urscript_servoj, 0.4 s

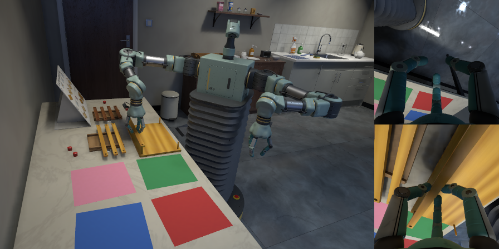R joints 102 59 -118 114 113 -84 -61, 433 -324 64, 0 0 -100, -76 65 0, 21, tips 0 -21 146, 14 11 144, -14 11 144. L joints 87 64 -88 128 124 -109 24, 380 296 117, 0 0 -100, -26 97 0, 42, tips 0 29 147, 25 -15 147, -25 -14 147. Torso joints 340. Base. Camera 1427 392 693, -83 -35 -43, -43 90 9
servoj([1.7755, 1.0343, -2.0598, 1.9837, 1.9646, -1.4723, -1.0728]) # right
rq_move(217) # right
set_thumb([0.000, -0.021, 0.146]) # right
set_index([0.014, 0.011, 0.144]) # right
set_middle([-0.014, 0.011, 0.144]) # right
servoj([1.5180, 1.1224, -1.5361, 2.2326, 2.1595, -1.9099, 0.4140]) # left
rq_move(180) # left
set_thumb([0.000, 0.029, 0.147]) # left
set_index([0.025, -0.015, 0.147]) # left
set_middle([-0.025, -0.014, 0.147]) # left
set_torso([0.340])
set_base([0.000, 0.000, 0.0000])

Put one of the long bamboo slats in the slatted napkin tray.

servoj([1.7145, 1.0186, -2.0831, 1.9600, 1.8832, -1.3949, -1.0922]) # right
rq_move(243) # right
set_thumb([0.000, -0.013, 0.143]) # right
set_index([0.012, 0.007, 0.143]) # right
set_middle([-0.011, 0.006, 0.142]) # right
servoj([1.5161, 1.1225, -1.5362, 2.2325, 2.1572, -1.9087, 0.4133]) # left
set_index([0.024, -0.015, 0.147]) # left
set_base([0.000, 0.000, 0.0003])
